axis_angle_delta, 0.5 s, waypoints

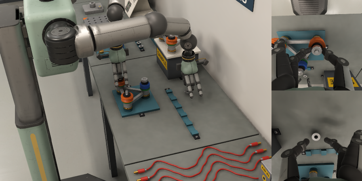R 626 1 47, 1 0 -100, 1 -100 0, 41, tips 0 -30 145, 23 101 131, 0 29 146, -23 100 131. L 317 104 116, 1 0 -100, 10 99 0, 24, tips 0 22 145, 23 -90 139, 0 -20 146, -23 -89 139. Base. Camera 45 -1434 1067, 18 81 -56, 96 -26 -6

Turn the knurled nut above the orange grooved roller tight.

right position: 0.0 0.0 0.0; gripper: 4.1; thumb: 0.0 0.0 0.0; index: 0.0 0.3 -0.2; middle: 0.0 0.0 0.0; ring: 0.0 0.3 -0.3
left position: -0.2 0.1 0.0; rotation: 0.01 0.00 -1.00 59.0; gripper: 0.9; thumb: 0.0 -1.6 -0.6; index: 0.0 0.6 0.4; middle: 0.0 2.1 -0.9; ring: 0.0 0.9 0.5
base: 0.0 0.0 0.0
